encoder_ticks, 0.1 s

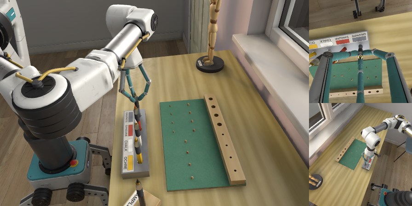R joints 92 51 -84 112 -92 94 -168, 470 -162 864, 0 0 -100, 67 74 0, 11, tips 0 -12 198, 10 6 198, -10 6 198. Torso joints 265. Base. Camera 499 -843 1411, 4 76 -65, 99 -12 -8
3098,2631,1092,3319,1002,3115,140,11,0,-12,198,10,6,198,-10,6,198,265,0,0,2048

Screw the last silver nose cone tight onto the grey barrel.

3099,2631,1093,3318,1003,3116,141,0,0,0,193,-8,-4,191,8,-5,191,265,0,0,2048
